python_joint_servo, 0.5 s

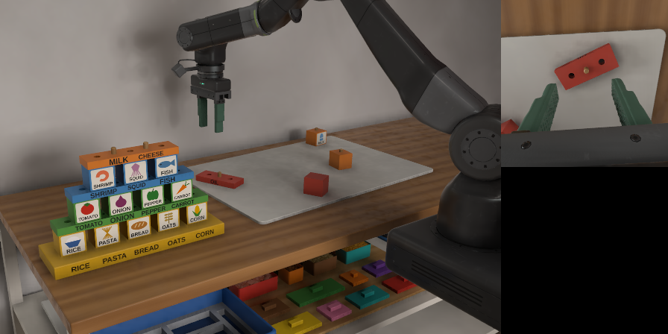R joints -24 56 49 0 75 -71, 694 214 168, 0 1 -100, 100 9 0, 58. Torso joints 531. Base. Camera -518 902 541, 79 -52 -33, -55 -83 1
arm.servo_j([-0.420, 0.975, 0.853, 0.008, 1.310, -1.239])
arm.gripper.move(0.058)
torso.move(0.531)
base.move(0.000, 0.000, 0.000)

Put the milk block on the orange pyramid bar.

arm.servo_j([-0.227, 1.148, 0.633, 0.003, 1.356, -1.466])
